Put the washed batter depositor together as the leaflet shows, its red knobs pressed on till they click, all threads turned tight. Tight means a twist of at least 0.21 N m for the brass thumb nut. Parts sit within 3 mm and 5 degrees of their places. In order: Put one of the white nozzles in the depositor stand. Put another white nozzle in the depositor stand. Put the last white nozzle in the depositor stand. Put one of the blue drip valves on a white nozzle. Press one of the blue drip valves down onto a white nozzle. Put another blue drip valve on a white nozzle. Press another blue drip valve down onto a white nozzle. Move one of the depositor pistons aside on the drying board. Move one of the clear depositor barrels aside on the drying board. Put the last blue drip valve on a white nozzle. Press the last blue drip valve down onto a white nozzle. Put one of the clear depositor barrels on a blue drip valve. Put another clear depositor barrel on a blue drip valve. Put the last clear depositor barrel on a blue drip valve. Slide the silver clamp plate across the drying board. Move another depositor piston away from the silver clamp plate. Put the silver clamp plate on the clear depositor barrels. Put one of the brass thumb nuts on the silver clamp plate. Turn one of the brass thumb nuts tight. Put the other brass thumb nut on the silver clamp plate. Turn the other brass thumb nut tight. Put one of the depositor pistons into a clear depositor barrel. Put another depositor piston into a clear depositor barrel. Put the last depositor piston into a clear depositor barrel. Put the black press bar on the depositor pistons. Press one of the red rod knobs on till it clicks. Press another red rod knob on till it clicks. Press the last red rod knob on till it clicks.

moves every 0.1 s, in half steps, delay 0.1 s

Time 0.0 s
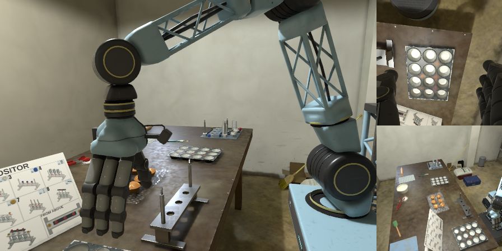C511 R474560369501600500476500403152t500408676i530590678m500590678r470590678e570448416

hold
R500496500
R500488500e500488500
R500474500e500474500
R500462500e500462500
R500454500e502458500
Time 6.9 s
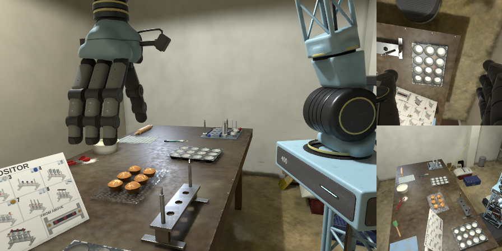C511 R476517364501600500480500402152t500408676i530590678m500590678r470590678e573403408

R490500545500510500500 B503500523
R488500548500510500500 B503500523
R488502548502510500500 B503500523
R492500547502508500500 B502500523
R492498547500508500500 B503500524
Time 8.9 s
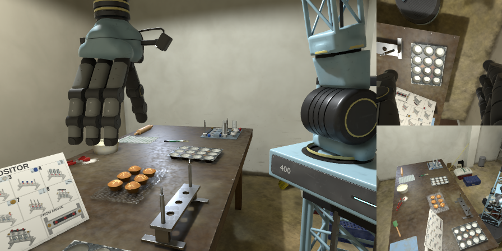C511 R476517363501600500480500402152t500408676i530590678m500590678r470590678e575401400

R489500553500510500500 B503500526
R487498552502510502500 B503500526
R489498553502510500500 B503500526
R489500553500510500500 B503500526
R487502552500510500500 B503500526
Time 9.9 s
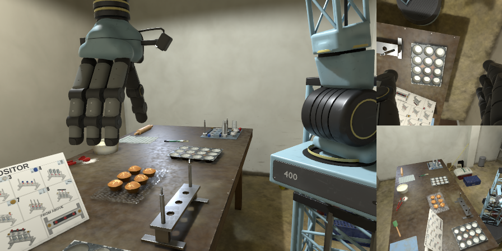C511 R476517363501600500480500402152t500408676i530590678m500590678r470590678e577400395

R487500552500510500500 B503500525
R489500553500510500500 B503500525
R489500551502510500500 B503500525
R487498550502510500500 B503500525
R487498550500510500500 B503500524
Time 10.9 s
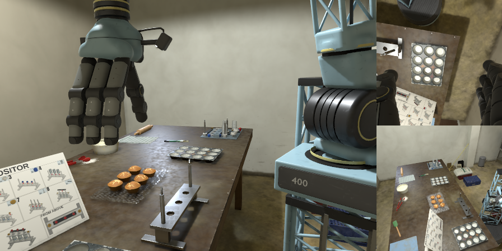C511 R476517363500600500481500402152t500408676i530590678m500590678r470590678e578400392

R490500549500510500500 B503500523
R490498549500510500500 B503500522
R488500545500508500500 B502500522
R488500547500508500500 B502500522
R490500545502508500500 B502500522
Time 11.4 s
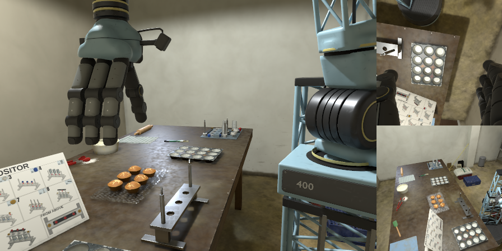C511 R476517363501600499481500402152t500408676i530590678m500590678r470590678e578400390

R491500543502510500500 B503500521
R491500543500510500500 B503500520
R488500545500508500500 B502500520
R491500543500508500500 B502500520
R491500541500508500500 B502500520
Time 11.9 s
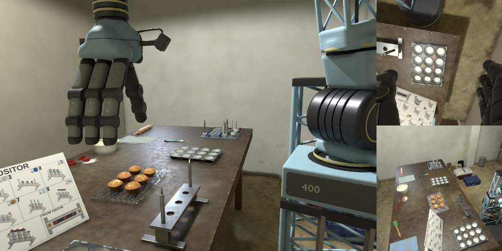C511 R476517364501600500480500402152t500408676i530590678m500590678r470590678e579400388

R490500539502508500500 B502500519
R490500539502508500500 B502500518
R491498541500508500500 B502500517
R492500539500506500500 B502500517
R493500535500506500500 B502500517
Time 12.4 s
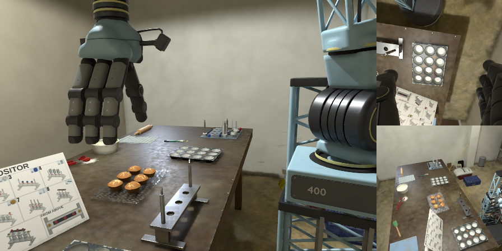C511 R476517365501600500480500402152t500408676i530590678m500590678r470590678e579400386

R493500533500508500500 B502500517
R493500533500508500500 B502500516
R493500533502506500500 B502500515
R491500533502506500500 B502500515
R491500531500506500500 B502500515
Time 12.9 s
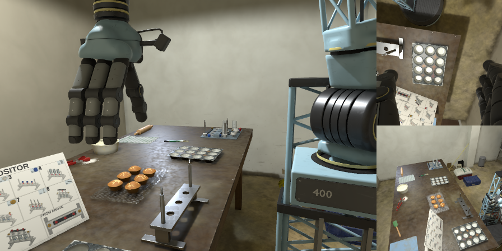C511 R476517365500600500479500402152t500408676i530590678m500590678r470590678e579400385

R493500531500506500500 B502500514
R494500529500506500500 B501500513
R494500527500506500500 B501500512
R494500527500504500500 B501500512
R494500527500504500500 B502500511
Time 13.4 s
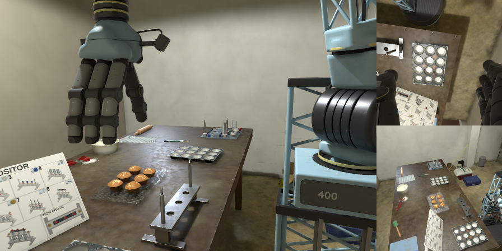C511 R475517365501600500479500402152t500408676i530590678m500590678r470590678e579400384

R495500523500504500500 B501500511
R495498522502506500500 B501500510
R495498522 B501500509
R495500522500504500500 B501500508
R494502519500504500500 B501500508
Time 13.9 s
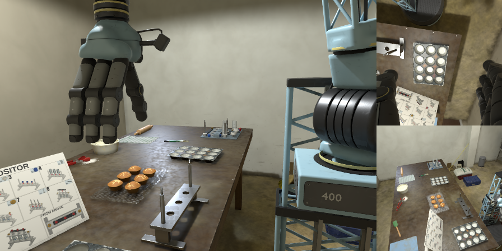C511 R475517366501600500478500402152t500408676i530590678m500590678r470590678e579400383

R496500518500504500500 B501500508
R497498516 B501500507
R497500516500502500500 B501500506
R497500516500504500500 B501500506
R498500512 B500500505
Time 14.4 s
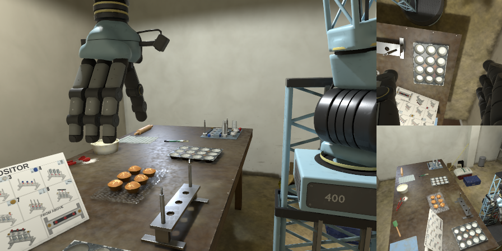C511 R475517367501600500478500402152t500408676i530590678m500590678r470590678e579400382

R498500510500502500500 B500500504
R498500512500502500500 B500500504
R496500509
R499500506 B501500502
R499498506500502500500 B501500502
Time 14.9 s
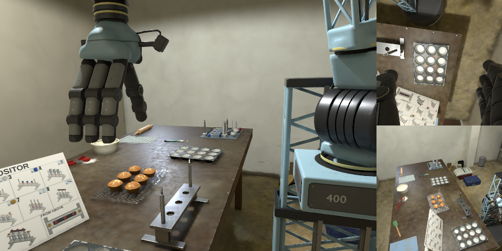C511 R475517367501600500478500403152t500408676i530590678m500590678r470590678e579400382

R499498506
R499500506
R499500506
R500500502
hold
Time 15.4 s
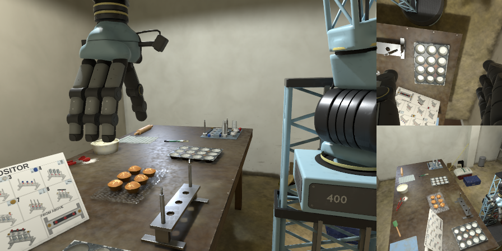C511 R474517368501600500477500403152t500408676i530590678m500590678r470590678e579401382

hold
hold
B498500500
B494500500
B489500500
B483500500
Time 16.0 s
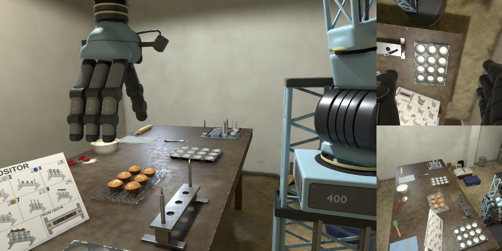C511 R475517369501600500477500403152t500408676i530590678m500590678r470590678e580401384

B477500500
B471500500
B466500500
B461500499
B457500499
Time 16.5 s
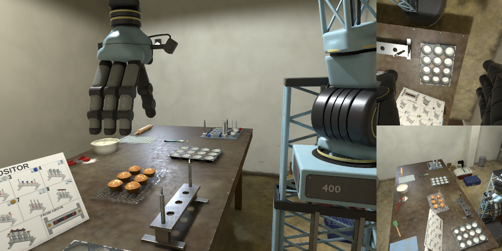C511 R478517381501600500477500403152t500408676i530590678m500590678r470590678e583401395

B452500500
B448500500
B444500500
B440500500
B436500500
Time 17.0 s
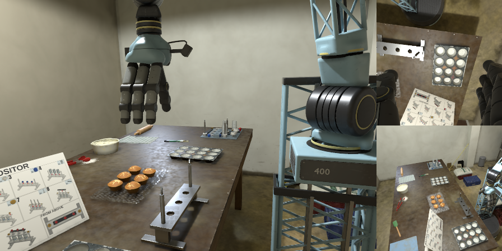C511 R486517407501600500477500403152t500408676i530590678m500590678r470590678e590401420

B434500500
B431500500
R500500500 B429500500
B427500500
B426500500
